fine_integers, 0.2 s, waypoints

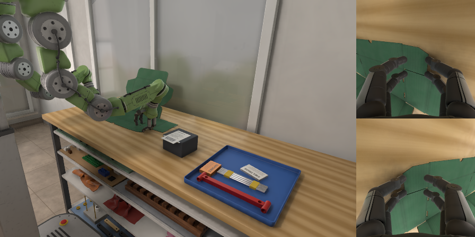R 502 -192 26, 0 46 -89, 1 89 46, 36, tips 18 -27 147, 18 26 147, -18 25 147, -18 -29 147. L 507 201 27, -1 -46 -89, 1 89 -46, 37, tips 19 27 147, 18 -26 146, -18 -26 147, -18 29 147. Base. Camera -317 -994 508, 77 53 -36, 58 -81 3
50192,-19247,2636,195,30515,7399,3621,1847,-2666,14670,1842,2555,14653,-1842,2546,14660,-1842,-2858,14667,50707,20096,2708,-243,-30479,7411,3676,1873,2700,14719,1842,-2576,14640,-1842,-2602,14651,-1842,2868,14659,0,0,0

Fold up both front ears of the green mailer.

50143,-18842,2585,184,30483,7564,3630,1846,-2645,14708,1842,2501,14655,-1842,2441,14663,-1842,-2504,14694,50733,19750,2641,-240,-30412,7563,3615,1875,2654,14735,1842,-2622,14656,-1842,-2570,14643,-1842,2439,14608,-7,2,0
